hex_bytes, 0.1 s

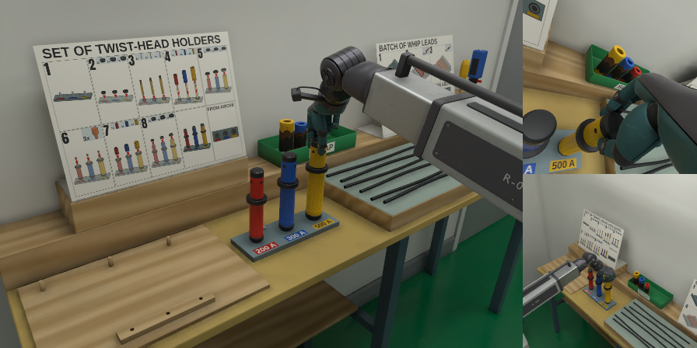R 132 364 930, 0 100 0, -10 0 100, 27, tips 9 24 122, 24 63 123, 9 69 123, -8 29 70, -16 30 60. Base. Camera 572, 1 43 90, 100 -1 0

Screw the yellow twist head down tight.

8038038098017FA985DEA8168037FE8008008008008008008017FC7F3800800800800800800
